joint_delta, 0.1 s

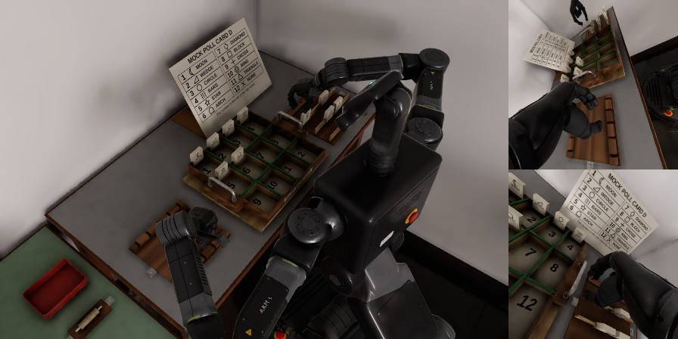R joints 97 64 -90 123 63 -66 53, 466 -225 153, 1 0 -100, 98 21 1, 28, tips 15 25 125, 24 68 126, 6 68 125, -10 40 66, -22 39 59. L joints 103 113 -89 134 116 -68 -39, 255 347 165, 0 0 -100, -54 84 0, 30, tips 15 -25 124, 24 -70 125, 7 -69 125, -10 -41 66, -22 -39 60. Torso joints 254. Base. Camera -261 634 1150, 48 -42 -77, -66 -75 1

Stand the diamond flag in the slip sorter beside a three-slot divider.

R496590501486545541401501t500500500i500500500m500500500r500500500l500500500 L497499496500496504499501t500501500i500500500m500500500r500500499l500500500 T502 B500500500
